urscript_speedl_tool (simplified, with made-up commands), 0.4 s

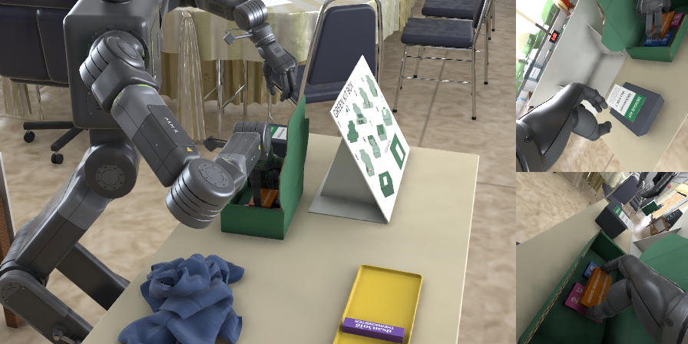R 12 822 1485, 7 100 -2, 25 0 97, 81, tips 16 -2 125, 24 96 127, 6 94 126, -10 43 56, -22 42 51. L 55 695 1825, 5 99 15, -72 -7 69, 26, tips 15 -27 124, 24 -67 125, 6 -67 125, -10 -40 66, -21 -40 60. Base. Camera 869, 0 46 89, 100 0 0

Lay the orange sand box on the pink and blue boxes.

right: speedl(in_tool([0.001, 0.000, 0.016, 0.00, 0.00, 0.00]), a=5)
right: rq_move(35)
right: set_thumb([0.002, -0.043, -0.003])
right: set_index([0.000, 0.011, -0.001])
right: set_middle([0.000, 0.019, 0.001])
right: set_ring([0.000, 0.000, 0.000])
right: set_little([0.000, 0.000, 0.000])
left: speedl(in_tool([0.000, 0.000, 0.000, 0.00, 0.00, 0.00]), a=5)
left: rq_move(186)
left: set_thumb([0.000, 0.000, 0.000])
left: set_index([0.000, 0.000, 0.000])
left: set_middle([0.000, 0.000, 0.000])
left: set_ring([0.000, 0.000, 0.000])
left: set_little([0.000, 0.000, 0.000])
set_base([0.000, 0.000, 0.000])
